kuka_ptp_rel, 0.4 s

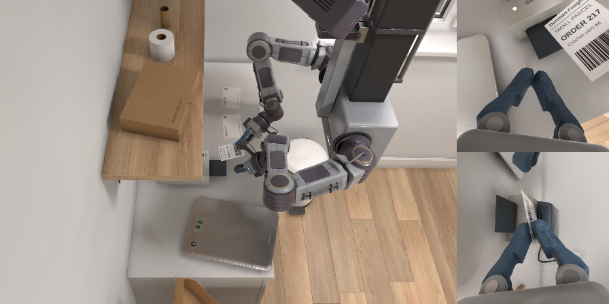R joints 100 10 15 128 -73 52 -18, 357 -16 980, 70 63 -34, 25 23 94, 0. L joints 94 29 74 132 69 48 146, 363 81 966, 62 -22 -75, -58 -78 -25, 0. Torso joints 535. Base. Camera 487 954 2253, -5 -59 -80, -100 2 5

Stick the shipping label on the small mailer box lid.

R: PTP_REL {A1 -0.07, A2 0.20, A3 0.10, A4 -0.15, A5 0.32, A6 -0.14, A7 0.15}
L: PTP_REL {A1 0.13, A2 -0.15, A3 -0.59, A4 -0.17, A5 -0.66, A6 0.21, A7 -0.22}
L: GRIP(0.3)
SET_torso({t1 6.1})
